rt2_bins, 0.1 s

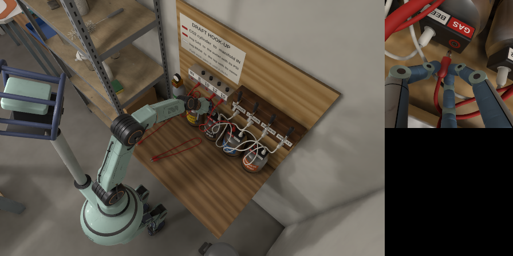R 657 -54 283, 66 -18 -73, 19 98 -7, 6, tips 0 -23 145, 6 2 147, -4 2 147. Base. Camera 4 -505 1444, 36 33 -87, 68 -74 0

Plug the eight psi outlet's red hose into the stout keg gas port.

0 129 128 125 133 129 123 188 128 128 128 128 128 128 128 128 128 128 128 128
